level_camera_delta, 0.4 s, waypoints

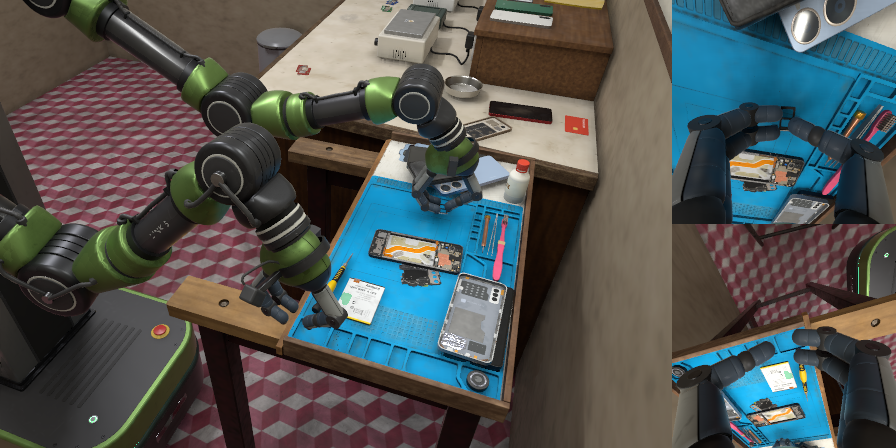R -39 543 447, 0 100 0, -85 0 52, 17, tips 0 -18 129, 12 16 130, -12 17 130. L 208 599 761, -1 100 -1, 99 1 -15, 6, tips 0 13 129, 12 -10 130, -12 -11 131. Camera 621, 1 64 77, 100 -2 0

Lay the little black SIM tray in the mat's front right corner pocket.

R463497388500515500501t500500500i500500500m500500500 L500484500500500500494t500497498i500502499m500502499
